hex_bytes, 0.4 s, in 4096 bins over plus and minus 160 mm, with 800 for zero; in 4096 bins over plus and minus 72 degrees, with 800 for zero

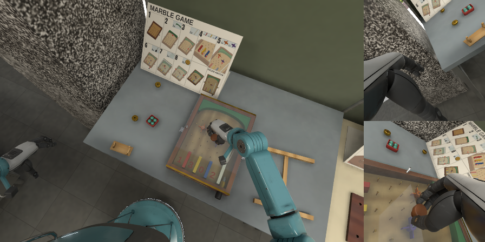R 138 728 246, -4 100 0, -44 -2 90, 23, tips 15 26 125, 25 64 126, 6 65 125. L -478 681 145, 0 100 0, -23 0 -97, 96, tips 15 12 123, 21 -106 124, 4 -106 125. Base. Camera 808, 1 92 40, 100 -1 0

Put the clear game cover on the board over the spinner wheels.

8058007808008008009E47FE7887F78018947F78008847F8800800800800800800000800800800800800800800800800800800800
